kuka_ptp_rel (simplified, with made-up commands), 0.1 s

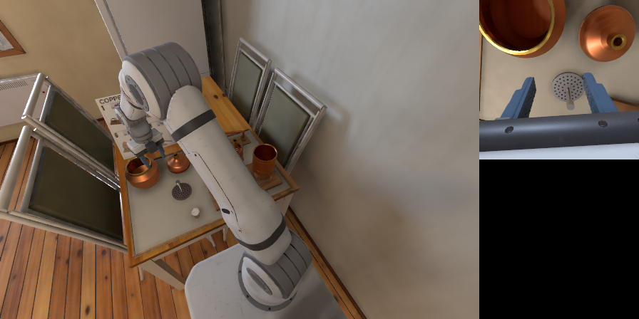R joints -21 38 94 0 49 -1, 596 207 167, -1 -1 -100, 39 -92 0, 60. Torso joints 483. Camera -6 117 772, 58 -27 -77, -42 -91 0

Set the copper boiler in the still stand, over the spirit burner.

PTP_REL {A1 -1.09, A2 2.28, A3 -4.11, A4 0.01, A5 1.82, A6 1.08}
